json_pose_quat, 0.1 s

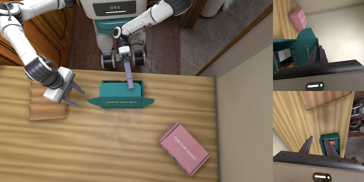R 567 -197 187, 20 19 -96, -88 46 -9, 52. L 540 43 204, 99 10 -5, 5 0 100, 10. Base. Camera 736 45 983, -22 3 -98, 9 100 1
{"right": {"position": [0.567, -0.197, 0.187], "rotation": [0.137, -0.520, 0.843, 0.030], "gripper": 0.052}, "left": {"position": [0.540, 0.043, 0.204], "rotation": [0.462, 0.487, 0.534, 0.513], "gripper": 0.010}, "base": [0.000, 0.000, 0.000]}

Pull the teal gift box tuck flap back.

{"right": {"position": [0.567, -0.197, 0.186]}, "left": {"position": [0.541, 0.044, 0.203], "rotation": [0.457, 0.487, 0.538, 0.513], "gripper": 0.050}}
